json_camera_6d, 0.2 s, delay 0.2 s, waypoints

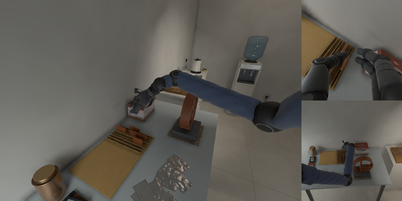R -118 53 876, -64 53 55, 7 -68 73, 19, tips 0 -22 176, 15 20 178, -15 20 178. Base. Camera 657, 0 -89 -45
{"arm": {"position": [-0.118, 0.053, 0.876], "rotation": [-0.767, -0.507, -0.394, 0.071, -0.676, 0.733], "gripper": 0.019, "thumb": [0.000, -0.022, 0.176], "index": [0.015, 0.020, 0.178], "middle": [-0.015, 0.020, 0.178]}, "base": [0.000, 0.000, 0.000]}

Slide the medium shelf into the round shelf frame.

{"arm": {"position": [-0.173, 0.083, 0.901], "rotation": [-0.829, -0.544, -0.132, 0.217, -0.530, 0.819], "gripper": 0.019, "thumb": [0.000, -0.021, 0.176], "index": [0.015, 0.019, 0.177], "middle": [-0.015, 0.020, 0.178]}, "base": [0.000, 0.000, 0.001]}
